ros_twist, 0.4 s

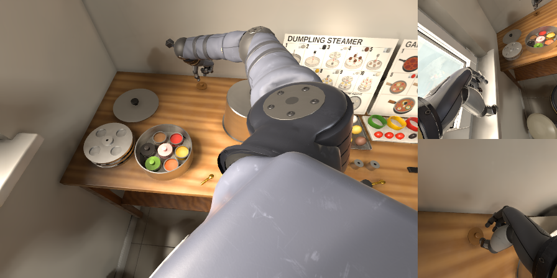R 525 -640 927, 0 0 -100, -10 -100 0, 17, tips 14 25 124, 15 70 125, 6 43 74, -10 40 66, -21 39 60. L 421 260 1255, 0 0 -100, -77 63 0, 40, tips 15 -9 124, 15 -84 126, 6 -44 74, -10 -40 66, -21 -39 59. Base. Head -56 58. Camera 89 -57 1529, 30 -44 -85, -83 -56 0

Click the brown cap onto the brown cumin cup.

right_twist: {linear: {x: -0.001, y: -0.001, z: -0.015}, angular: {x: 0.00, y: 0.00, z: 0.00}}
right_gripper: {position: 0.017}
right_thumb: {thumb_x: 0.000, thumb_y: 0.000, thumb_z: 0.000}
right_index: {index_x: 0.000, index_y: 0.000, index_z: 0.000}
right_middle: {middle_x: 0.000, middle_y: 0.000, middle_z: 0.000}
right_ring: {ring_x: 0.000, ring_y: 0.000, ring_z: 0.000}
right_little: {little_x: 0.000, little_y: 0.000, little_z: 0.000}
left_twist: {linear: {x: 0.000, y: 0.000, z: 0.000}, angular: {x: 0.00, y: 0.00, z: 0.00}}
left_gripper: {position: 0.040}
left_thumb: {thumb_x: 0.000, thumb_y: 0.000, thumb_z: 0.000}
left_index: {index_x: 0.000, index_y: 0.000, index_z: 0.000}
left_middle: {middle_x: 0.000, middle_y: 0.000, middle_z: 0.000}
left_ring: {ring_x: 0.000, ring_y: 0.000, ring_z: 0.000}
left_little: {little_x: 0.000, little_y: 0.000, little_z: 0.000}
cmd_vel: {linear: {x: 0.000, y: 0.000}, angular: {z: 0.000}}
head: {pan: 0.00, tilt: 0.00}
